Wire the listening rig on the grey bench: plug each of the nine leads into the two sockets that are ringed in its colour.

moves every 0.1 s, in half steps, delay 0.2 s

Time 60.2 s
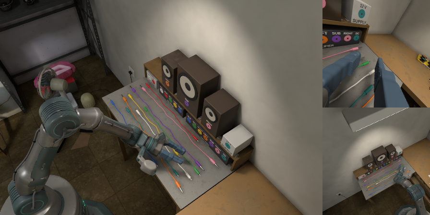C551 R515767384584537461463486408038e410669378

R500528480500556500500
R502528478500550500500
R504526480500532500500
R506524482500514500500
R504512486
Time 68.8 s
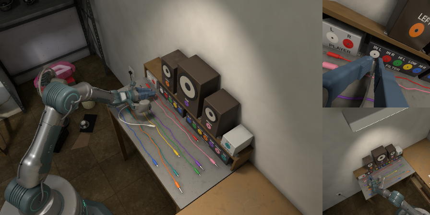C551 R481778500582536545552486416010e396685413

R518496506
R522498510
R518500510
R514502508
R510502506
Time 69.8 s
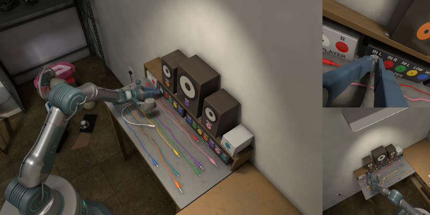C551 R488779504582536545552486416010e399690415

R502494500
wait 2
R508494504
R514494508
R516494508
R516492508
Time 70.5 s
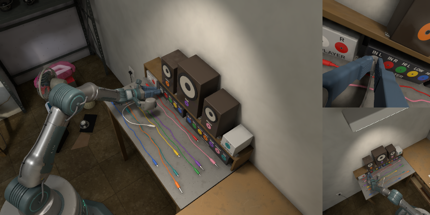C551 R489779504582536545552486416010e400691415

R516492510
R514494508
hold
R512492504502500498500
hold
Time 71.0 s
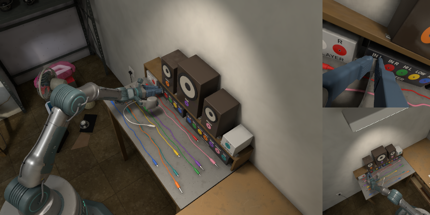C551 R490779505582537545552486416010e401692416

hold
hold
R516492506
R518492508
hold
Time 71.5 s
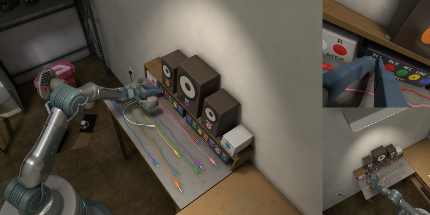C551 R490779506581537545553486416009e401692416

hold
R508492502
R500490496502500498510
R498490494
hold
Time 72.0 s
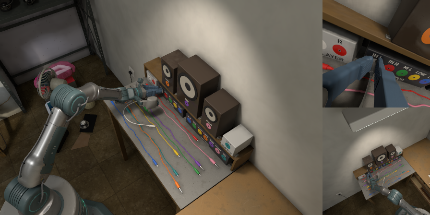C551 R490779506581537545553486416009e401692416

R498492496
hold
hold
hold
hold
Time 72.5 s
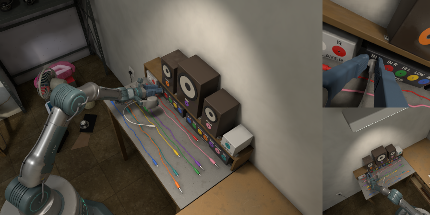C551 R490778505582536545553486416019e400691415

hold
R488490488
R474482474500504500500
R461474441500514500500
R452476409500528500528
R452480381500540500500
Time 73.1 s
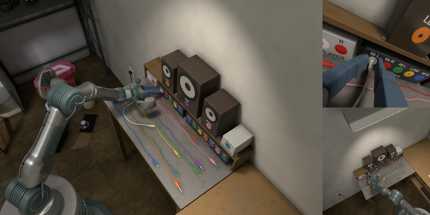C551 R488777503582536544552486416019e399688414

R456488365500550500500
R462496357500556500500
R466502357498556502500
R474510366498554502500
R482516384498548500500
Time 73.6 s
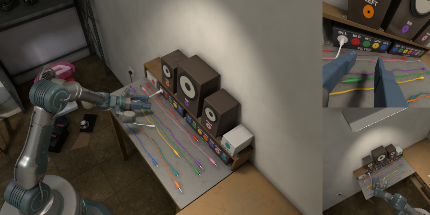C551 R475773468593536507513487402047e389677409

R495520422498532500500
R507520458500516500500
R508512482500508500500
R502502492
hold
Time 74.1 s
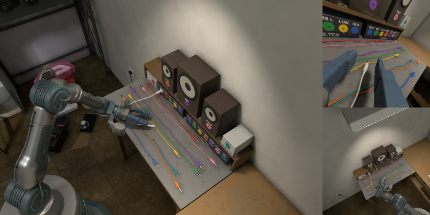C551 R473779447591537480484486402047e389678409

hold
R510504502504500500471
R520512504506500500500
R522522504508500498500
R516530504510500498500
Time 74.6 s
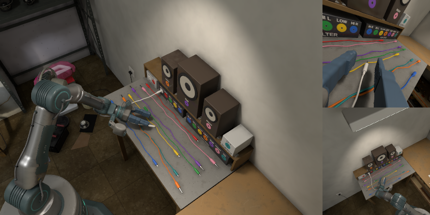C551 R475780447591537480483488402047e390679409

R508530502508500498500
R502526500
R500518502
R500512502
R500504502
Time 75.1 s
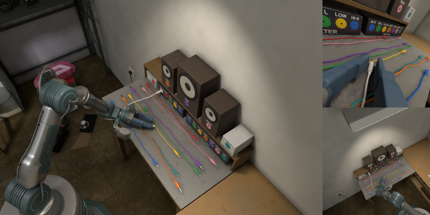C551 R478788448591537482483493402018e394684413

hold
hold
R500500500500500502483
hold
hold
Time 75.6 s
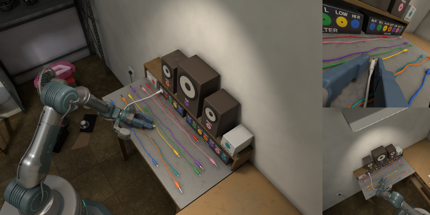C551 R478789449591537482483494402017e394685414

R498498496498500500500
hold
hold
R498484498
R496468504500498500500
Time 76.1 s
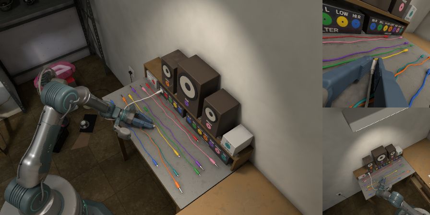C551 R478789449591537482483493402010e394685414

R490448524500494500500
R481438548498488498500
R473446584498478498500
R464462609498468498500
R460476623498464496500
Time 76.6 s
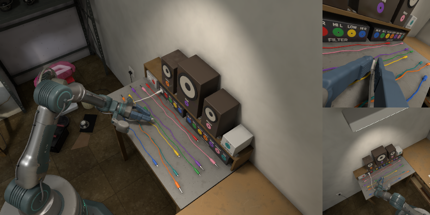C551 R476778457592537487490492401010e390681411

R458488627498462496500
R460496631498460496500
R460500631498460496500
R464504631498460496500
R468508629500460496500
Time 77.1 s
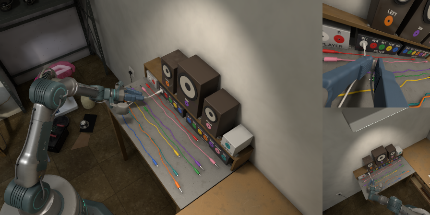C551 R465774492592534517522489403010e383683416

R482510622500464496500
R494510606500470496500
R509508572500480498500
R515506538
R512502514
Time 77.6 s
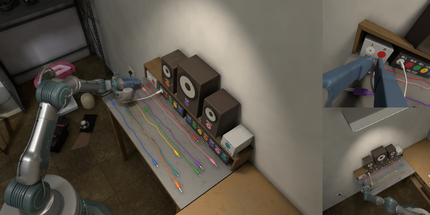C551 R460777524584532544550486414010e383694425

R504500502
hold
hold
hold
R508496500
R518496504
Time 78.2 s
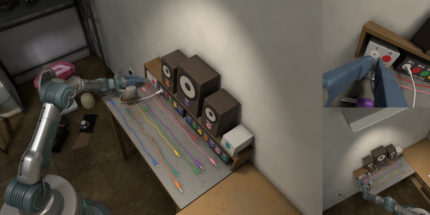C551 R462778527583532546552486415010e385697427

R522500506
R518500508
R514502508502500500500
R510502506
R508502504
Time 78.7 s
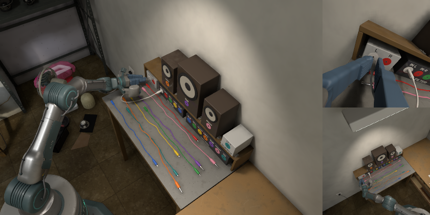C551 R467779529583532545551486415010e387700428

R508500504
R508498504
R506496502
hold
R504496500
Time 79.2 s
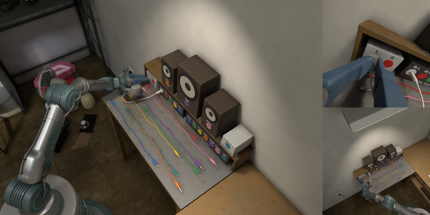C551 R469780531583532546551487415010e388703429

hold
hold
R510496504
R516496508
R516494508
R518492510
